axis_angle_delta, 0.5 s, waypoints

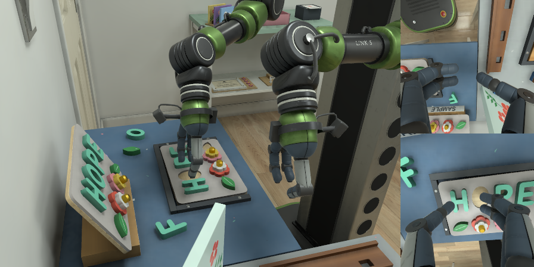R 471 76 827, 11 -1 -99, -18 -98 0, 43, tips 0 -31 145, 12 30 146, -12 30 147. L 374 291 882, 0 0 -100, 30 95 0, 27, tips 0 23 129, 12 -21 131, -12 -21 131. Base. Camera 709 667 1268, -35 -79 -50, -91 41 0

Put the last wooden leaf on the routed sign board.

right position: 8.4 -18.4 -1.5; rotation: 0.12 0.44 -0.89 13.2; gripper: 4.5; index: 0.0 0.0 0.0; middle: 0.0 0.1 0.0
left position: 0.0 0.0 0.0; rotation: 0.97 0.25 -0.04 0.1; gripper: 2.7; thumb: 0.0 0.0 0.0; index: 0.0 0.0 0.0; middle: 0.0 0.0 0.0
base: 0.0 0.0 0.0
